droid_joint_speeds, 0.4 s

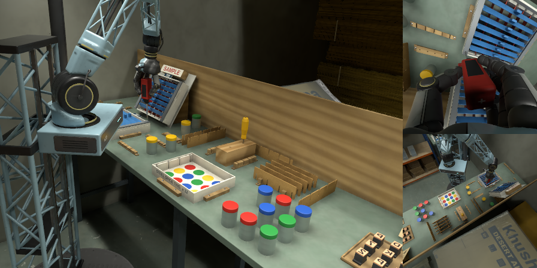R joints -32 28 46 116 -19 43 -58, 231 557 227, -10 9 -99, -82 55 13, 36, tips 0 -26 174, 30 24 178, 0 33 179, -30 -2 173. Torso joints 564. Base. Camera 481 -1136 672, 2 93 -37, 100 0 6

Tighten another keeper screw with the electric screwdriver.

[0.01, -0.01, 0.01, -0.01, 0.01, 0.01, -0.01, 0.86, 0.000, 0.000, 0.000, 0.000, 0.000, 0.000, 0.000, 0.000, 0.000, 0.000, 0.000, 0.000, 0.000, 0.000, 0.000, 0.000]
